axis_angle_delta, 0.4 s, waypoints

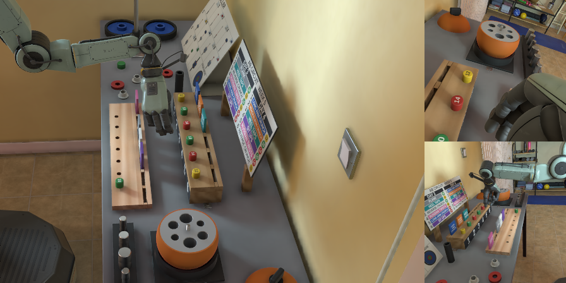R 647 19 146, 27 10 -96, -7 -99 -12, 25, tips 20 34 149, 30 79 149, 8 78 150, -14 48 80. Base. Camera 695 -1397 1254, 5 77 -63, 100 0 8

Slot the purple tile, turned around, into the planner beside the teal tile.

position: -2.5 -2.0 -0.6; rotation: 0.34 0.01 -0.94 30.5; gripper: 2.5; thumb: 0.0 0.0 0.0; middle: 0.0 0.0 0.0; ring: 0.0 0.0 0.0
base: 0.0 0.0 0.0
